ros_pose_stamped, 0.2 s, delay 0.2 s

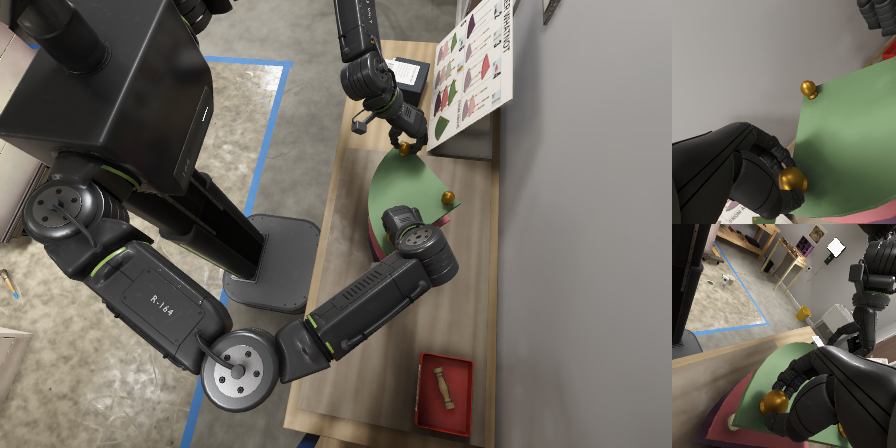R 514 -86 267, 1 0 -100, -39 92 0, 19, tips 13 22 104, 20 54 105, 6 53 105, -8 35 47, -18 35 43. L 517 123 267, -1 0 -100, -99 11 0, 19, tips 13 -21 104, 20 -53 105, 5 -52 105, -9 -36 47, -18 -35 43. Base. Camera 491 -308 941, -14 32 -94, 98 17 -8
right_pose: {position: {x: 0.5140, y: -0.0858, z: 0.2666}, orientation: {x: -0.200, y: 0.980, z: -0.001, w: 0.003}}
right_gripper: {position: 0.0192}
right_thumb: {thumb_x: 0.0125, thumb_y: 0.0216, thumb_z: 0.1042}
right_index: {index_x: 0.0204, index_y: 0.0538, index_z: 0.1052}
right_middle: {middle_x: 0.0056, middle_y: 0.0530, middle_z: 0.1047}
right_ring: {ring_x: -0.0080, ring_y: 0.0352, ring_z: 0.0473}
right_little: {little_x: -0.0183, little_y: 0.0350, little_z: 0.0430}
left_pose: {position: {x: 0.5174, y: 0.1225, z: 0.2671}, orientation: {x: 0.668, y: -0.744, z: 0.000, w: 0.003}}
left_gripper: {position: 0.0194}
left_thumb: {thumb_x: 0.0128, thumb_y: -0.0207, thumb_z: 0.1041}
left_index: {index_x: 0.0200, index_y: -0.0531, index_z: 0.1049}
left_middle: {middle_x: 0.0046, middle_y: -0.0523, middle_z: 0.1047}
left_ring: {ring_x: -0.0085, ring_y: -0.0359, ring_z: 0.0469}
left_little: {little_x: -0.0183, little_y: -0.0349, little_z: 0.0431}
base: {forward: 0.0000, left: 0.0000, turn_left: 0.000}

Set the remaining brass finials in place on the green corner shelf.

right_pose: {position: {x: 0.5146, y: -0.0855, z: 0.2671}, orientation: {x: 0.228, y: 0.974, z: 0.000, w: 0.002}}
right_gripper: {position: 0.0043}
right_thumb: {thumb_x: 0.0134, thumb_y: 0.0330, thumb_z: 0.1012}
right_index: {index_x: 0.0189, index_y: 0.0467, index_z: 0.1033}
right_middle: {middle_x: 0.0053, middle_y: 0.0481, middle_z: 0.1030}
right_ring: {ring_x: -0.0081, ring_y: 0.0349, ring_z: 0.0475}
right_little: {little_x: -0.0181, little_y: 0.0350, little_z: 0.0429}
left_pose: {position: {x: 0.5167, y: 0.1208, z: 0.2665}, orientation: {x: 0.299, y: -0.954, z: -0.002, w: 0.003}}
left_gripper: {position: 0.0045}
left_thumb: {thumb_x: 0.0140, thumb_y: -0.0318, thumb_z: 0.1013}
left_index: {index_x: 0.0191, index_y: -0.0479, index_z: 0.1037}
left_middle: {middle_x: 0.0046, middle_y: -0.0467, middle_z: 0.1027}
left_ring: {ring_x: -0.0090, ring_y: -0.0354, ring_z: 0.0472}
left_little: {little_x: -0.0178, little_y: -0.0344, little_z: 0.0435}
base: {forward: 0.0000, left: -0.0001, turn_left: 0.000}
